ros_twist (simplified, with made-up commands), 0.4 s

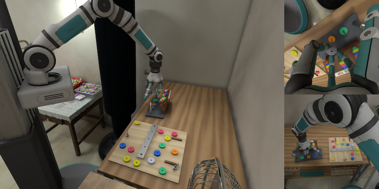R 660 32 119, 0 0 -100, 77 -64 0, 28, tips 0 -21 146, 110 -36 132, 13 18 146, -13 18 146, -110 -36 132. Camera 169 -811 612, 38 80 -46, 90 -43 1

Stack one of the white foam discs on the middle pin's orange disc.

twist: {linear: {x: -0.001, y: 0.001, z: -0.101}, angular: {x: 0.00, y: 0.00, z: 0.00}}
gripper: {position: 0.011}
thumb: {thumb_x: 0.000, thumb_y: 0.008, thumb_z: -0.002}
index: {index_x: -0.018, index_y: 0.005, index_z: 0.015}
middle: {middle_x: -0.005, middle_y: -0.007, middle_z: -0.004}
ring: {ring_x: 0.006, ring_y: -0.006, ring_z: -0.002}
little: {little_x: 0.010, little_y: 0.002, little_z: 0.010}
